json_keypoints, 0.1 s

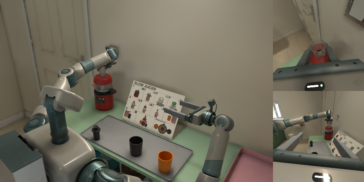R 616 -134 406, -3 100 -7, 99 2 -14, 128. L 795 658 330, 22 73 -65, 96 -29 0, 51. Camera -309 -742 1057, 65 61 -46, 69 -73 1
{"right": {"points": [619.9, -253.6, 414.2, 542.8, -135.5, 416.1, 689.3, -132.3, 395.3]}, "left": {"points": [769.4, 570.8, 408.5, 829.3, 648.1, 330.4, 761.7, 668.2, 330.3]}}

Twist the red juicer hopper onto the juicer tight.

{"right": {"points": [620.1, -253.5, 414.1, 543.1, -135.4, 415.9, 689.6, -132.2, 395.3]}, "left": {"points": [760.0, 573.0, 406.2, 822.8, 645.4, 328.0, 767.6, 668.6, 328.0]}}
